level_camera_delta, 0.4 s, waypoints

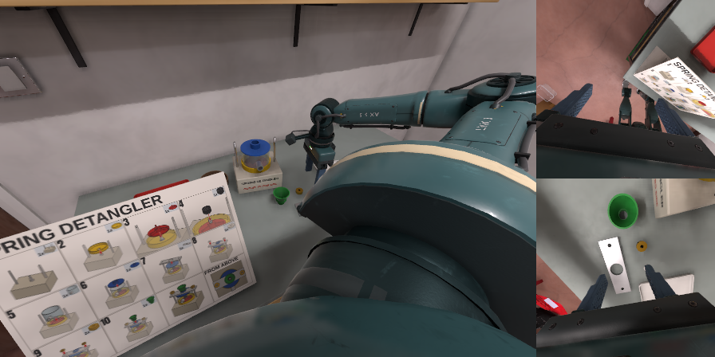R 146 425 498, -1 100 0, -23 0 97, 66. L -482 161 9, 0 100 0, 63 0 78, 110. Base. Head -51 41. Camera 551, 0 66 75, 100 0 0

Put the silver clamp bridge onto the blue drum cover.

R539561475499500500500 L500500500 B500500500 E501500
